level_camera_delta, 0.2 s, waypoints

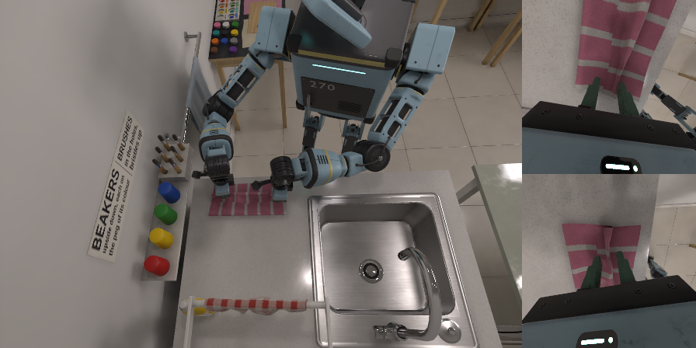R -260 1021 444, -14 99 -1, -17 -1 99, 27. L -51 1019 419, -13 99 1, 0 -1 100, 31. Base. Camera 1975, -10 89 45, 99 11 0

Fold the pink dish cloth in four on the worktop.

R501500496501482498500 L501502479500500500503
